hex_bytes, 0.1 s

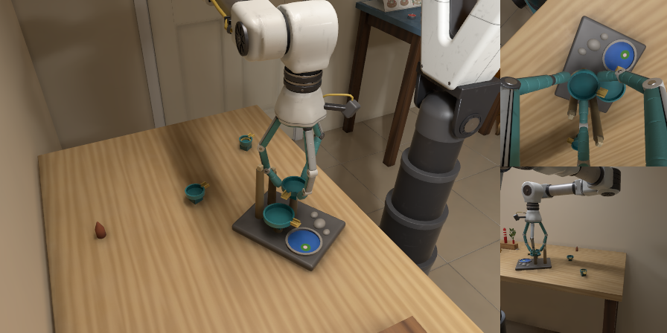R 82 495 596, 0 100 0, -68 0 -73, 45, tips 0 -29 199, 25 15 199, -25 15 199. Base. Camera 588, 0 61 80, 100 0 0

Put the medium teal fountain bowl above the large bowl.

800800800800800800D378007E28078138088017E780E806800800800
